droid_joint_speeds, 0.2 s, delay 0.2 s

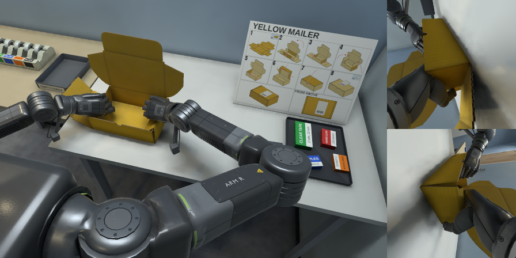R joints 76 50 -93 105 64 -20 -41, 531 -104 38, 67 10 -74, -5 100 9, 50, tips 15 16 124, 21 84 125, 4 78 125, -12 78 121, -28 81 109. L joints 34 40 -47 111 36 -37 -53, 532 104 31, 83 2 -55, -3 100 -1, 0, tips 17 -39 105, 19 -54 106, 6 -45 63, -10 -42 56, -22 -41 51. Torso joints 254. Base. Camera -53 -335 712, 63 12 -77, 22 -97 3

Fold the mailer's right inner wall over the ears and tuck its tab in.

[-0.14, -0.06, 0.28, 0.13, -0.57, -0.43, 0.59, 0.51, 0.000, 0.012, 0.000, -0.002, -0.005, 0.000, 0.000, -0.005, 0.000, 0.000, -0.013, 0.000, 0.005, -0.016, 0.000, 0.00, 0.00, 0.00, 0.00, 0.00, 0.00, 0.00, 1.00, 0.000, 0.000, 0.000, 0.000, 0.000, 0.000, 0.000, 0.000, 0.000, 0.000, 0.000, 0.000, 0.000, 0.000, 0.000, 0.000, 0.000, 0.000, 0.00]
